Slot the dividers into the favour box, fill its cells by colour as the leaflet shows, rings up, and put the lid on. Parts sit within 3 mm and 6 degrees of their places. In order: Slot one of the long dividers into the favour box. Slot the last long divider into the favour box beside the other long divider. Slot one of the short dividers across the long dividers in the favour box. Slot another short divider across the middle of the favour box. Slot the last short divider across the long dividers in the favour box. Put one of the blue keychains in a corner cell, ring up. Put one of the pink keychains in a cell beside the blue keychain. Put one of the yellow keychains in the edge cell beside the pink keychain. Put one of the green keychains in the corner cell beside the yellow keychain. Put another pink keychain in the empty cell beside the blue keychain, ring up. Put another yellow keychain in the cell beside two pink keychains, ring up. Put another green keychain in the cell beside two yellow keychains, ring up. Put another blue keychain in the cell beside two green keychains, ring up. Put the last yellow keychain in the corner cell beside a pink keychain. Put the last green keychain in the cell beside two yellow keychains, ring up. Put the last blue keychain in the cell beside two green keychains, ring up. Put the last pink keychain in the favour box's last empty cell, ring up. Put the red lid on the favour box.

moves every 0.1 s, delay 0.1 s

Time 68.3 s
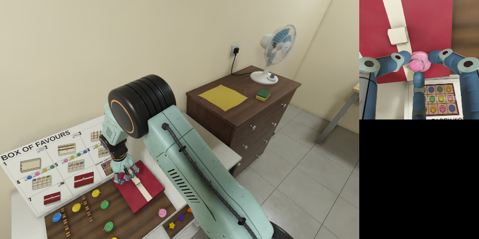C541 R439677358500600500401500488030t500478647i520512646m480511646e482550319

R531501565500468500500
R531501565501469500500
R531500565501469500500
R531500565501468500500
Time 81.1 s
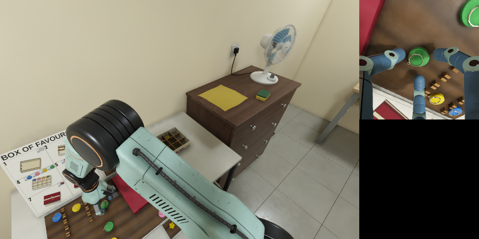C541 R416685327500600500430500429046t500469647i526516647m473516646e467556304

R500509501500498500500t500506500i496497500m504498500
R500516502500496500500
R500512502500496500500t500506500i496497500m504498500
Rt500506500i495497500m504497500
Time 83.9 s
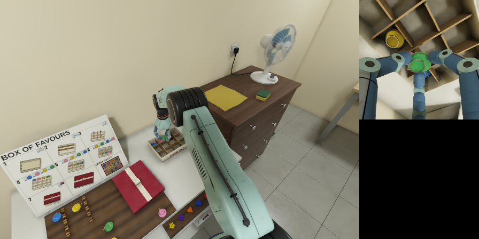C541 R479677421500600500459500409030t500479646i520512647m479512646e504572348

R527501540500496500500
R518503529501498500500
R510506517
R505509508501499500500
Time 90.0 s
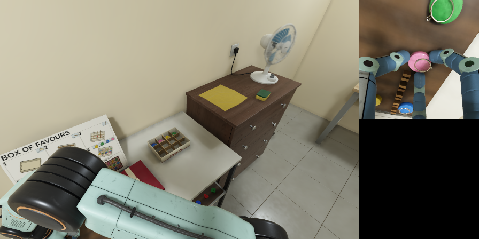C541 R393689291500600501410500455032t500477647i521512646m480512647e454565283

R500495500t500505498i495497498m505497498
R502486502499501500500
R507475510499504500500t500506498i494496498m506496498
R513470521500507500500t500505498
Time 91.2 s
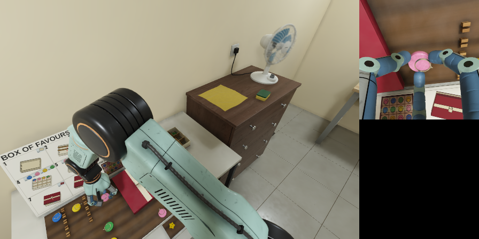C541 R422677334500600500400500506030t500478647i520512646m481512647e471550305

R540500560500521500500
R541500560501521500500
R540500560501521499500
R540501561500521499500
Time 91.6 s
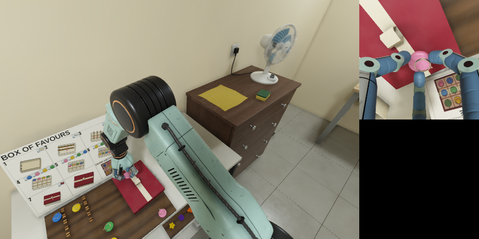C541 R439677361499600500407500537030t500478647i520512646m481512647e481551319

R540501561500521499500
R540500560501521500500
R538500556501520500500
R535500552501518499500
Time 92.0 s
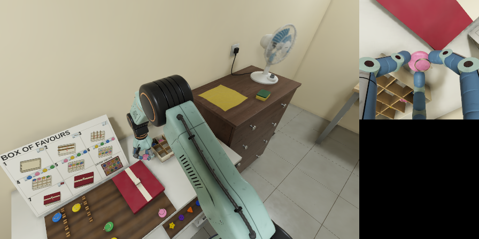C541 R457677387500600499423500564030t500478647i520512646m481512647e491556332

R528501541501514499500
R520502530501511500500
R511506517501506500500
R505509508501503500500
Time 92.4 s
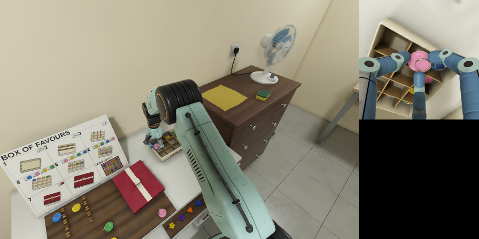C541 R468678403500600499438500578030t500478647i520512646m481512647e499563341

hold
hold
hold
hold
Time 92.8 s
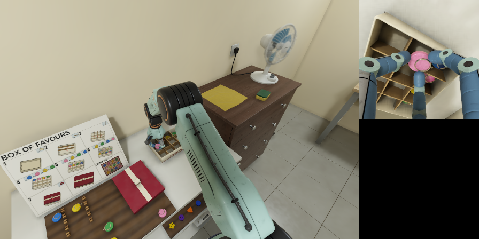C541 R468680404500600500439500579030t500478647i520512646m481512647e499565342

Rt500503499i496497498m505498498
Rt500501500i499499500m502499500
Rt500499500i501501500m499501500
Rt500497500i503502500m497501500
Rt500495500i504503500m495502500
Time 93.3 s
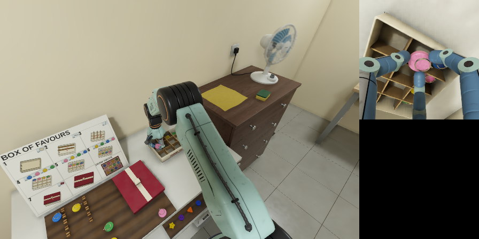C541 R468680404500600500439500579031t500477647i521512647m480512647e499565342

Rt500492500i506503500m494503500
Rt500494500i504502500
Rt500497500
hold
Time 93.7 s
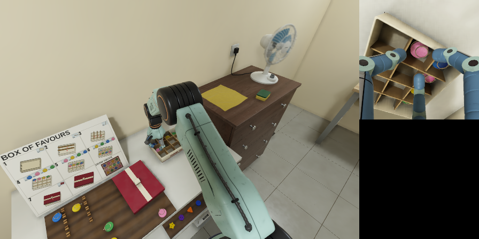C541 R468680404500600500439500579044t500470647i526515647m475515647e499565342

hold
R499493499
R499486496
R496487485
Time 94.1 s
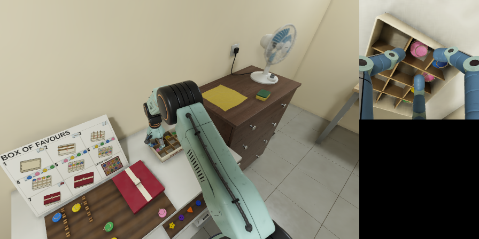C541 R468677403500600500439500579046t500469647i526516647m473516647e499563341

R492492473500499500500
R487496457
R483498444499498499500
R482499435499498499500
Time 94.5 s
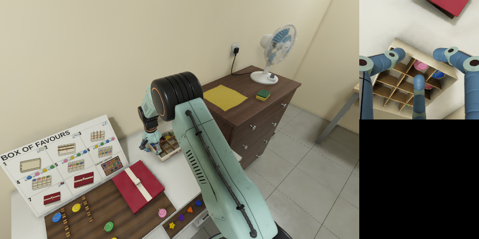C541 R464675389500600500438500578046t500469647i526516647m473516647e497555335

R480500431500498500500
R480500430
R480500430499498500500
R479499429
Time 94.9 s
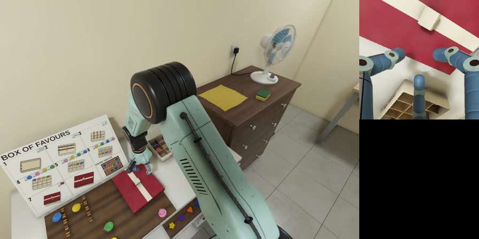C541 R456675360500600501436499576046t500469647i526516647m473516647e491544322

R479499429499498500500
R479500430499498500500
R479501430499498500500
R479502429499498500500
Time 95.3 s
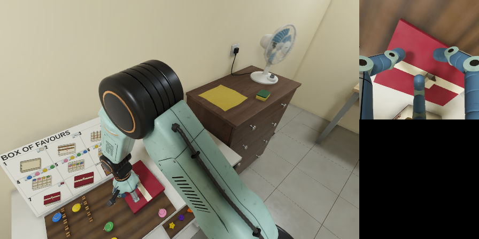C541 R446675329500600501433500575046t500469647i526516647m473516647e485538307

R480505432499498500500
R482514440
R485523450499499501500
R490523465
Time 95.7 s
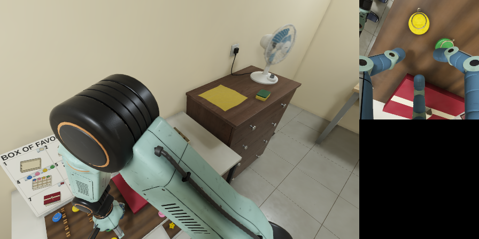C541 R439679301501600501431500573046t500469647i526516647m473516647e477537292

R494517480499499500500
R497510491
hold
hold
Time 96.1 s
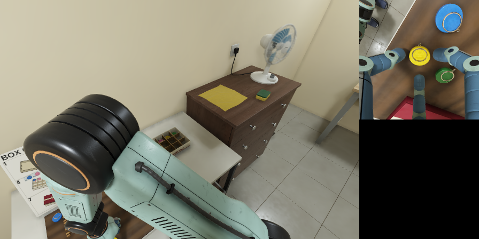C541 R437685293501600500431500572046t500469647i526516647m473516647e470543287

hold
R500509500t500506500i496497500m505497500
R500517500
R499513500t500506500
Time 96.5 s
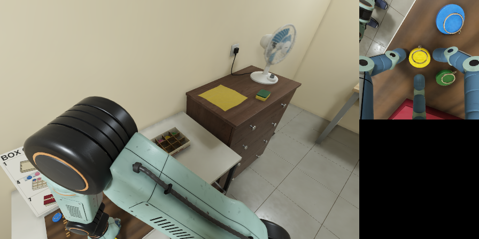C541 R436688293501600500431500572041t500472647i525515647m475515647e469544288

R500504500t500506500i496498500m505497500
Rt500506500i496498500
Rt500506500i496498500m505497500
Rt500501500i498499500m502498500
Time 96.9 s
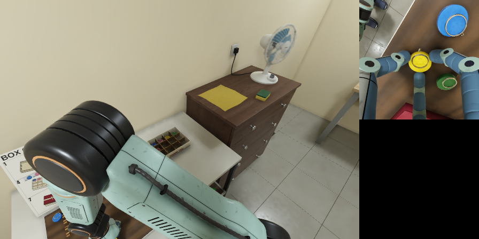C541 R436689293500600500431500572032t500478647i521512647m479513647e467546288

R500502500t500504498i496498498m505496498
R500495501500501500500t500505497i494497497m506496497
R501485504500503500500t500507497i494496497m507495497
R505471513500507500500t500506498m507496497
R509464525500513501500
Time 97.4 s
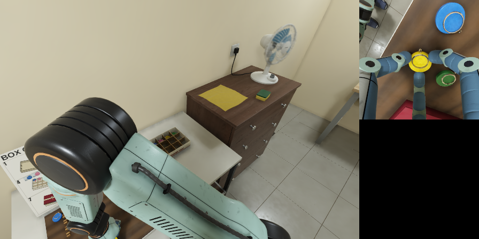C541 R437686294501600500432500573029t500479646i520512646m480512647e470543288

R514473541500522500500
R519487554500529499500
R522495564500534500500
R524498569500537500500
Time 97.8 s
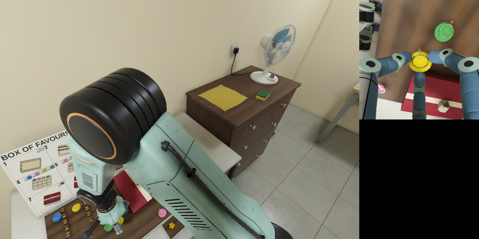C541 R442675310500600500457500590029t500479647i521512646m480512647e480536296

R524500571500538500500
R525501572501538499500
R525501571501538499500
R525501571501538499500
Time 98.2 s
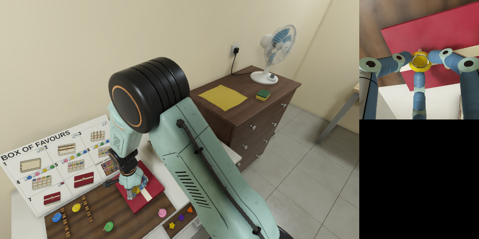C541 R454675344500600499519501598029t500479647i521512646m480512647e490540315

R525501571501538499500
R524500572501538499500
R524500572501538500500
R525501572501538500500
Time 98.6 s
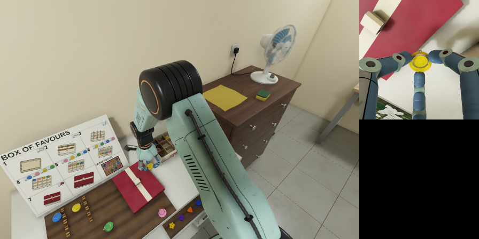C541 R464674371500600499564501577029t500479647i521512646m480512647e496546326

R524501568501536499500
R522502563501534499500
R517508551502528499500i494497498
R512515537502520500500
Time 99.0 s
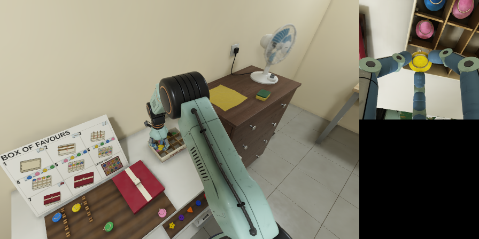C541 R474675401500600498595501532029t500479647i521512646m480512647e502558340

R506517522501511500500
R503516510501505500500
R500510502
hold
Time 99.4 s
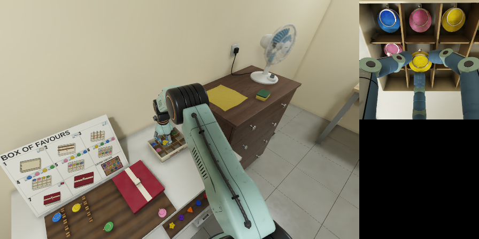C541 R478682412500600500599500512029t500479647i521512646m480512647e504569346

hold
hold
R499501500
R499502499500501500500
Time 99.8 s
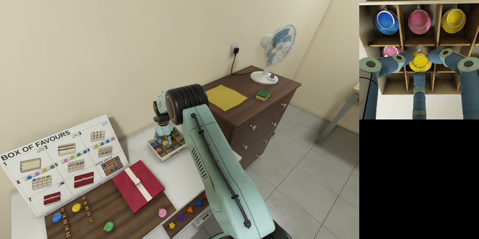C541 R478682412500600500599500512029t500479647i521512646m480512647e504569346

R499501499
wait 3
Rt500502499i497499499m503498499
Rt500499500i499500500m501500500
Rt500498500i502501500m498501500
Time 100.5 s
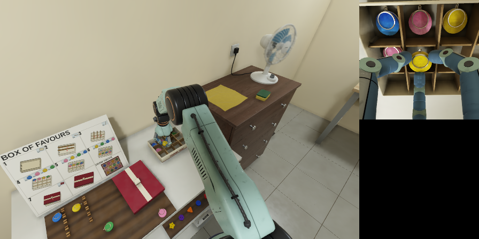C541 R477682412500600500599500511030t500479647i521512646m480512647e504569346

Rt500496500i504502500m496502500
Rt500491500i507504500m493504500
Rm495503500
Rt500495500i502501500m497501500
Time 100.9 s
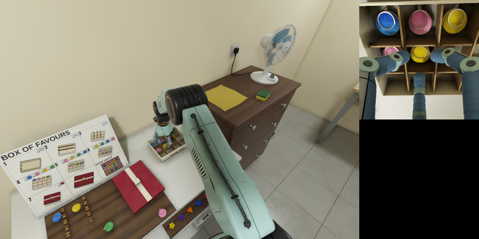C541 R477682412500600500599500511038t500475647i524514647m477514647e504569346

hold
hold
hold
R499492499500499500500
R498484496500498500500
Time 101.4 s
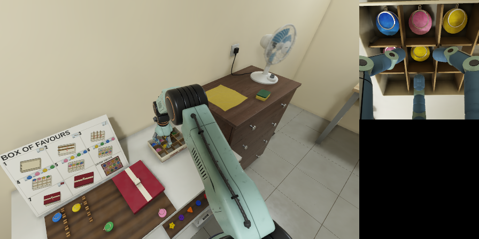C541 R477682412500600500599500511045t500470647i526515647m473515647e504569346

R494481486500495500500
R488484474500491500500
R481490460500485500500
R475497448499480499500
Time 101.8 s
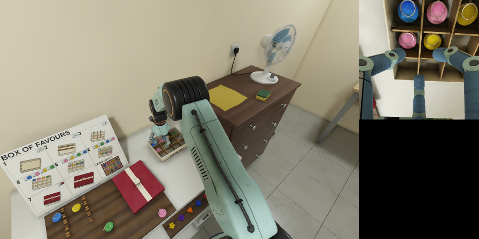C541 R473675404499600501598501522045t500470647i526515647m473515647e503561342

R471500439499476499500
R469500435499475500500
R469499433499475500500
R469499433499475500500
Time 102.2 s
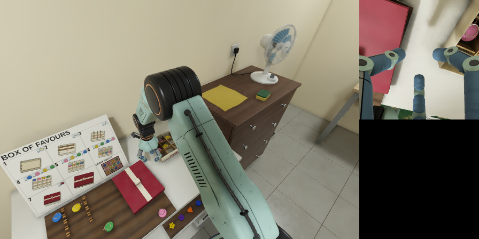C541 R461675377500600500584500555045t500470647i526515647m473515647e495550330

R468500433499474500500
R469500434499475500500
R469500433499475501500
R468500433499474501500
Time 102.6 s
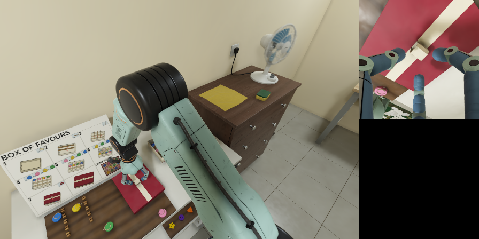C541 R447674348500600501557499582045t500470647i526515647m473515647e487543316

R468502434499474500500
R469505435499476500500
R473515443499479500500
R478523454499482500500
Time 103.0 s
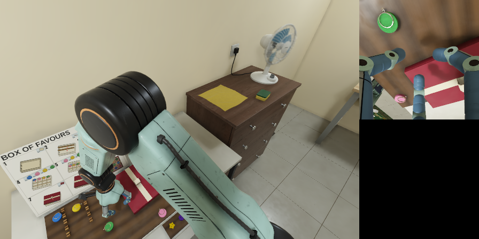C541 R434676319500600501523499597045t500470647i526515647m473515647e478540301

R484523468499487501500
R490517481499493501500
R496509491
hold
